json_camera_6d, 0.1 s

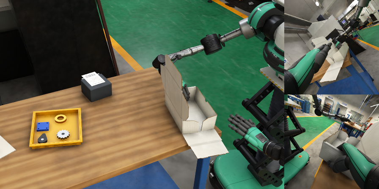R 213 16 1903, 35 81 47, 45 29 -84, 5, tips 17 39 122, 21 61 125, 4 59 124, -12 56 121, -28 59 109. L 413 185 1571, -43 30 86, 44 90 -9, 30, tips 56 -104 74, 27 -144 97, 4 -154 102, -18 -145 97, -40 -123 85. Base. Camera 1973, 2 -82 -57
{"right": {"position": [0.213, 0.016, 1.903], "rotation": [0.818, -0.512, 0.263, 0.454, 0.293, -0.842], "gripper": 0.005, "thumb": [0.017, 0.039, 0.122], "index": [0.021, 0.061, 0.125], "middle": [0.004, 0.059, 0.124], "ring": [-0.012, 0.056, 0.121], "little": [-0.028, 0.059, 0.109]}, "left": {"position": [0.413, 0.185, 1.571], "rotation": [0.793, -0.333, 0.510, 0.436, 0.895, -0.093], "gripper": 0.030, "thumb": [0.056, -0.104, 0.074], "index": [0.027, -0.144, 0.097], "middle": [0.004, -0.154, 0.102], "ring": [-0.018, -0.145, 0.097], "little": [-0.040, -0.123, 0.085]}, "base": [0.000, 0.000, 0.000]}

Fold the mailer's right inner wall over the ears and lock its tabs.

{"right": {"position": [0.213, 0.020, 1.908], "rotation": [0.801, -0.563, 0.205, 0.424, 0.290, -0.858], "gripper": 0.006, "thumb": [0.017, 0.038, 0.122], "index": [0.021, 0.062, 0.125], "middle": [0.004, 0.060, 0.124], "ring": [-0.012, 0.057, 0.121], "little": [-0.027, 0.059, 0.109]}, "left": {"position": [0.410, 0.187, 1.571], "rotation": [0.793, -0.336, 0.508, 0.438, 0.894, -0.094], "gripper": 0.029, "thumb": [0.056, -0.104, 0.074], "index": [0.027, -0.144, 0.097], "middle": [0.004, -0.153, 0.103], "ring": [-0.018, -0.145, 0.097], "little": [-0.040, -0.123, 0.084]}, "base": [0.000, 0.000, 0.000]}
